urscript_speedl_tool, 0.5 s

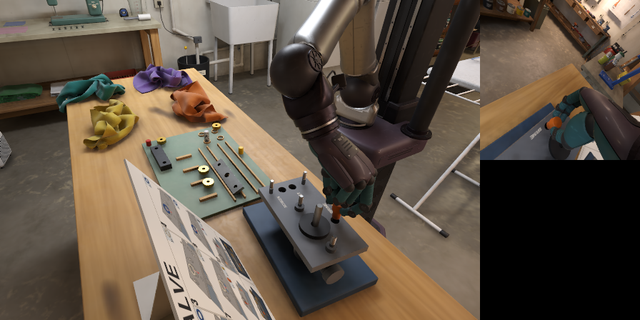R 179 355 359, 0 100 0, 74 0 -67, 15, tips 15 31 124, 24 61 125, 6 60 125, -10 43 56, -22 42 51. Base. Camera 492, 1 59 80, 100 -1 0

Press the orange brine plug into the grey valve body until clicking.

speedl(in_tool([-0.001, 0.002, 0.018, 0.00, 0.00, 0.00]), a=5)
rq_move(255)
set_thumb([0.000, 0.000, 0.000])
set_index([0.000, 0.000, 0.000])
set_middle([0.000, 0.000, 0.000])
set_ring([0.000, 0.000, 0.000])
set_little([0.000, 0.000, 0.000])
set_base([0.000, 0.000, 0.000])
